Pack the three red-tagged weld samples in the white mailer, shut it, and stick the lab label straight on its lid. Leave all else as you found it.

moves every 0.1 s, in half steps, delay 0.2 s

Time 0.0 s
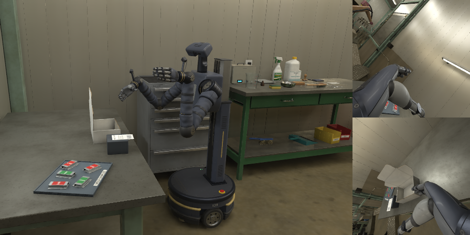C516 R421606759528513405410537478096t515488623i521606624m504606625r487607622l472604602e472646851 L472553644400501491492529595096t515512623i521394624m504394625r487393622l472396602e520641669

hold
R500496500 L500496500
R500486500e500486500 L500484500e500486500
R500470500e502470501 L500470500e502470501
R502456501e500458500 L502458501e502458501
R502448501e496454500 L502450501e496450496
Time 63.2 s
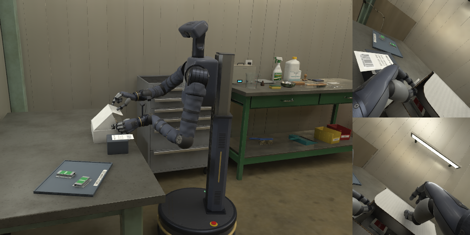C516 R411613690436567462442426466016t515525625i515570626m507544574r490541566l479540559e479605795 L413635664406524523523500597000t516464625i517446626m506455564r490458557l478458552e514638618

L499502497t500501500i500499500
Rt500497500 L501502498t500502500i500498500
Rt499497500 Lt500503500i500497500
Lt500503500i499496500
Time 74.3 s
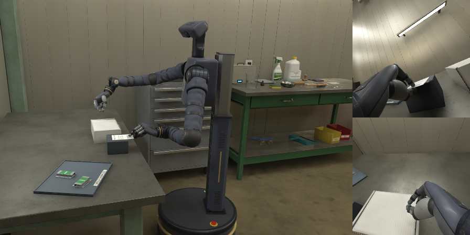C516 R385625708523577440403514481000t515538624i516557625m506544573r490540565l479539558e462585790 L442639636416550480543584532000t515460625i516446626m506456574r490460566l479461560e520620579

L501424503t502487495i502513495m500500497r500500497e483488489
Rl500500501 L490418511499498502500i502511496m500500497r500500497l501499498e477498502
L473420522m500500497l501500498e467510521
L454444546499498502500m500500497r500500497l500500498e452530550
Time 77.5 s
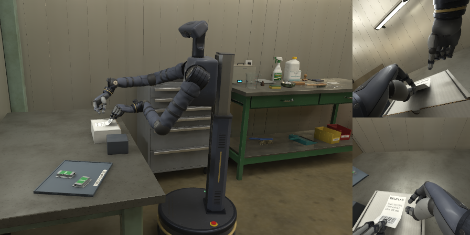C516 R386628700527576442404520481001t515535625i516559626m506544574r490540566l479539559e459586784 L405634691441578481566560545000t516459624i518449625m506455563r490457556l478458551e482626638

R506528438505500487500 L498506499513500462500e467476499
R505528455503500490500 L498506499507500477500
R504532475
R505532487
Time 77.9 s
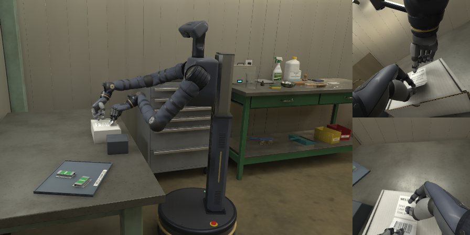C516 R387634688535576445406530482001t515535625i516559626m506544574r490540566l479539559e454587773 L405635691463592489579537550000t515461624i518449625m506455563r490457556l478458551e476622638

R505528489
R501518494
hold
R503512499i499506502
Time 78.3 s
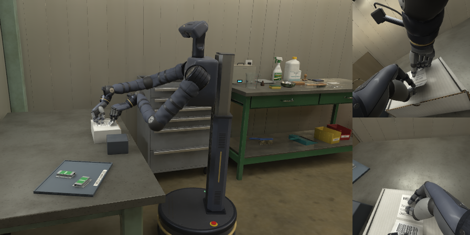C516 R387638685535576444406530482000t515535625i517553624m506544574r490540566l479539559e454589771 L405635691464593489579536550000t515461624i518449625m506455563r490457556l478458551e476622638

Ri499508502
Ri499509502 Lt504489496i501508497
Ri498510502 Lt501496499i500503499
Ri498511503 Lt500501500i500499500
Ri498511503 Lt500502500i500498500
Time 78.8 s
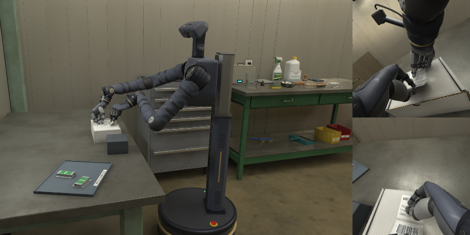C516 R388638685534576444406530482000t515535625i517554624m506544574r490540566l479539559e454589771 L406635691464593489579536550000t515462624i518449625m506455563r490457556l478458551e476622638

Ri498512503 Lt500503500i500496500
Ri498513504 Lt501504500i500495500
Ri498514504 Lt500510500i498487500m500501505r500502503l500501501
Ri497515504 Lt501511499i498490500m500502507r500503504l501503503
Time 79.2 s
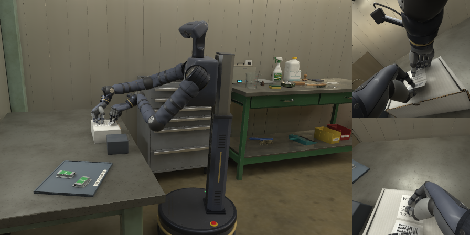C516 R388638685534576444406530482000t515535625i517554624m506544574r490540566l479539559e454589771 L405636691464593489579536550000t515464624i518446625m506455563r490457556l478458551e476622638

Ri497516503 Lt500511500m500501508r500502506l501502505
Ri497517503 Lt500510500i499498500m500500505l500501503
Ri497519503 Lt500507501m500499503l500500502
Lt500498500i499500500m500500502r500500502l500500502
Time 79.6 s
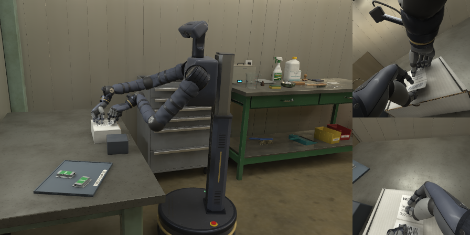C516 R388638685535576444406530482000t515535625i516554624m506544574r490540566l479539559e454589771 L405636691464593489579536550013t515475624i516435625m507457571r490460562l478461556e476622638

Ri497518503 Lt500495500m500500502r500500502
Ri497519504 Lt500495500r500500502l501500502
Lr500500502l501500502
Ri497520504 Lr500500502
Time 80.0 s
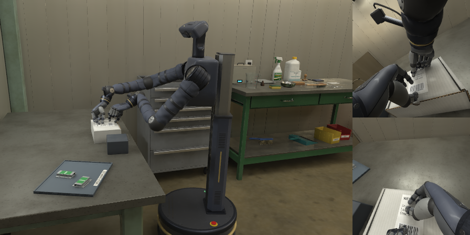C516 R388638685535575444406530482000t515535625i516556624m506544575r490540566l479539559e454589771 L406636691464593489579536550011t515472624i515435625m507457574r490460564l478461558e476622638

Ri497520503
Ri497520503 L495502497
Ri497521503 L493504496
hold
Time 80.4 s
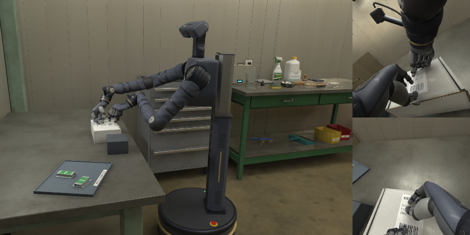C516 R388638685534575444406530482000t515535625i516556625m506544574r490540566l479539559e454589771 L406636691464593489579536550010t515471624i515435625m507457574r490460566l479461559e476622638

hold
Ri496522503
hold
Ri496523503 L506500501500504504500
Ri496523502 L522500505497512514500
L538498506496522525500
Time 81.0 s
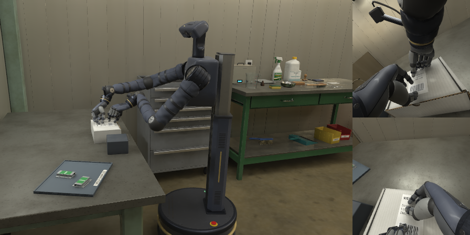C516 R388638685535575444406530482000t515535625i516557625m506544574r490540566l479539559e454589771 L405636691464593489579537549010t515471624i515435625m507457574r490460566l479461559e476622637

Ri496524502 L548496502496530534500e522514430
L547498495495532536500
L535504489497528532500
Ri496523503 L523518480496526530500
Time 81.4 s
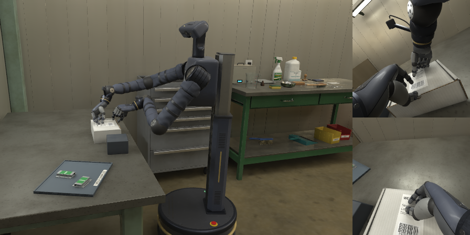C516 R388638685535575444406530482001t515535625i516558625m506544575r490540566l479539559e454589771 L415634692441581496576557531010t515471624i515435625m507457574r490460566l479461559e481625624

L514534464496526530500
R505516503 L504542457496524525500
R522516509 L488534467499516515500
R538518514 L479520483
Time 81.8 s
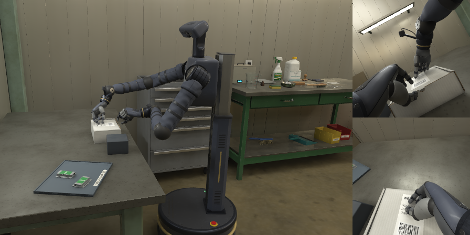C516 R388638685535575444406530482001t515535625i516559625m506544575r490540566l479539559e454589771 L419638687427568505568572518010t515471624i515435625m507457574r490460566l479461559e487625607

R549522518i497517502 L487510495
R554526521i497510501 L496504500500500500500
R559530521i497501500
R559532521i496495500 L496502498
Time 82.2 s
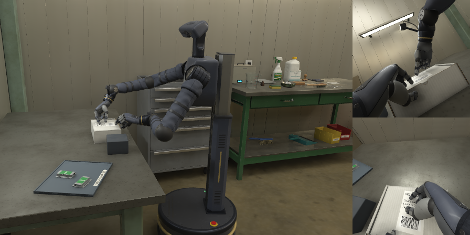C516 R395636687532576443405527482012t515535625i516580629m506544575r490540566l479539559e458590780 L416641684424564509565575514010t515471624i515435625m507457574r490460566l479461559e487624604

R556530522505500489500i496490500
R547530517i496485499
Ri496478498
R515528505i497480498 Lt499499501
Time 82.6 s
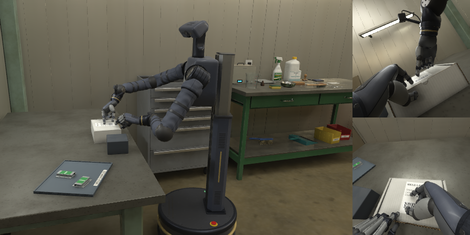C516 R404636691531576443405526482014t515535625i517584629m506544575r490540566l479539559e463590787 L416641684424564509565575514010t515471624i515435625m507457574r490460566l479461559e487624604

Ri499484497
Ri500491497
R505502503t500493500i498502497 L504492496t500509500i500492500e495494493
R502474505t500485500i496516498 L516474486t500518499i500485500e498490481
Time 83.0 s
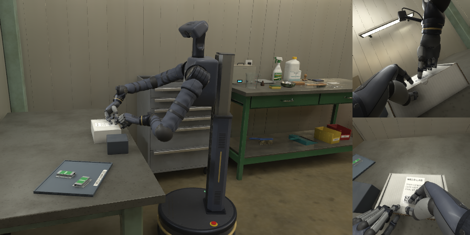C516 R407639692534576444406529483000t515535625i516555625m506544574r490540566l479539559e463591787 L416641684424564509565575514010t515471625i515435625m507457574r490460566l479461559e487624604

R494448517i497519500 L524456474t500517499e505488469
R487440538i499513502 L527446460t500508499e509482455
R480442562 L525442446t500501500e511474443
R475444577 L519438431e515464431
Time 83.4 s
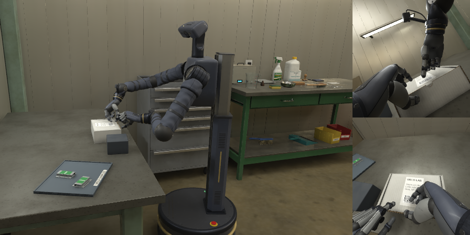C516 R406630696535576445406531483022t515521625i514572624m506544575r490540566l479539559e463587790 L421633678424564509565575514034t515488624i515421625m507457574r490460566l479461559e488621598

R472446582 L515436422e518456424
R472446582 L514434420t500499500e521448423
R476452575 L515440427e523448429
R480460562 L513450439e521454441
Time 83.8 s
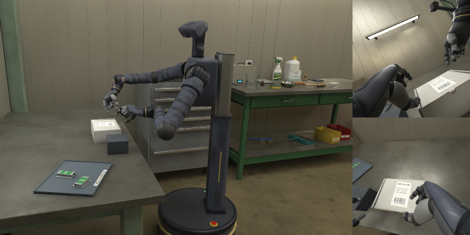C516 R401620711535576445406531483023t515520625i515574625m506544574r490540566l479539559e466580798 L424621665424565509565575514033t515487624i515420625m507457574r490460566l479461559e492612582

R487472543 L507466459e515466461
R494488521 L503484481
hold
R498502499
